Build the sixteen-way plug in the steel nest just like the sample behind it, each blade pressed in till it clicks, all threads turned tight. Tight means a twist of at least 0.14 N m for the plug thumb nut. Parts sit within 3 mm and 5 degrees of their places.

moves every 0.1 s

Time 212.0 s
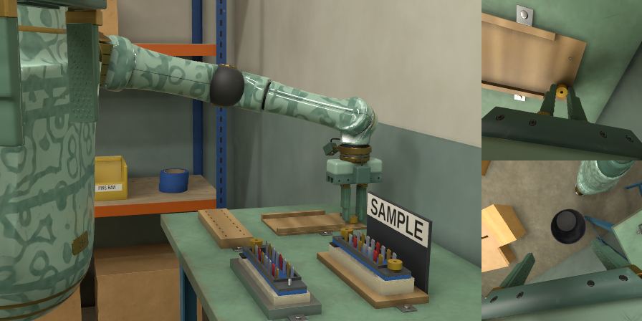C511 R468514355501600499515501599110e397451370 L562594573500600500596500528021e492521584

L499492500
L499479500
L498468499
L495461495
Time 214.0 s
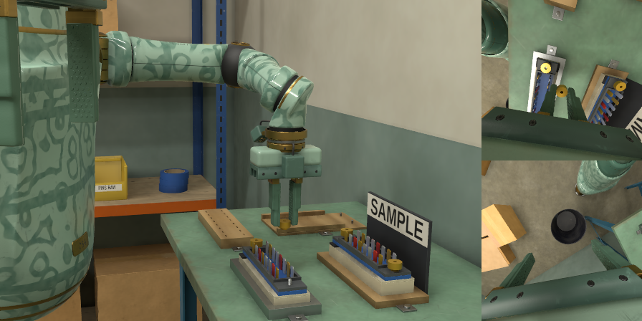C511 R468514355501600499515501599110e397451370 L519575499500600500596500528021e499510571

L499499445
L499499445
L500500447
L500500450
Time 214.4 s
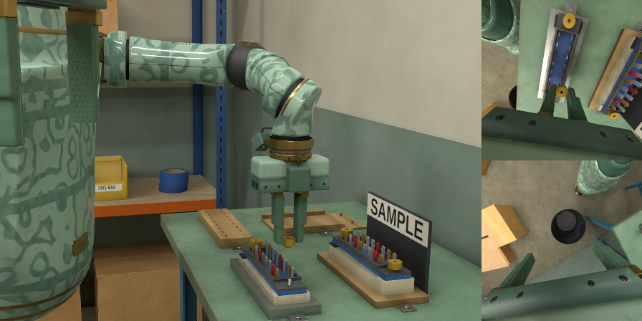C511 R468514354501600499515501599110e397451370 L519575475500600500596500528021e504510548

L500499458
L500499470
L500499483
L500499494
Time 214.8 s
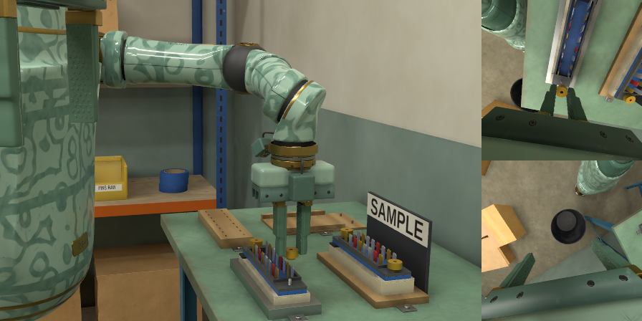C511 R468514354501600499515501599110e397451370 L519575463500600500596500528021e504510535

hold
hold
L499508501
L499516501
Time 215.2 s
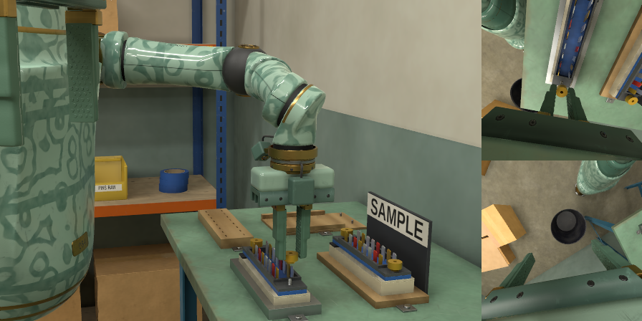C511 R468514354501600499515501599110e397451370 L519577464500600500596500528021e504511535

L499516501
L499513501
L500509500500500500500
L500506500
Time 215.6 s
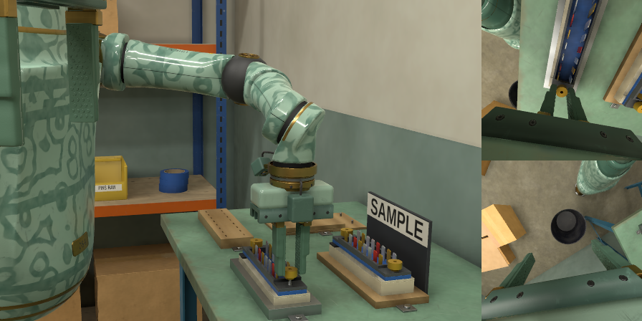C511 R468514355501600499515501599110e397451370 L519583464500600500596500528021e503515534

L500505500
L500505501
hold
L499501501
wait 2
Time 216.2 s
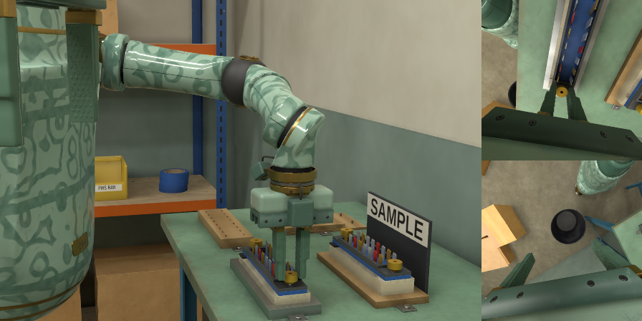C511 R468514354501600499515501599110e397451370 L519584464500600499596500528021e503516534

L500501500500522500500
L500500500500545500500
L500500500500553500500
L500500500500552500500
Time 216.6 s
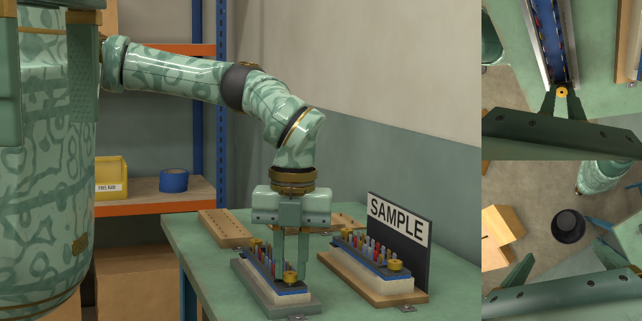C511 R468514355501600499515501599110e397451370 L519584464500600500597500476021e502520534

L500500500500552499500
L500500500500550499500
L500500500500538500500
L500500500499525500500
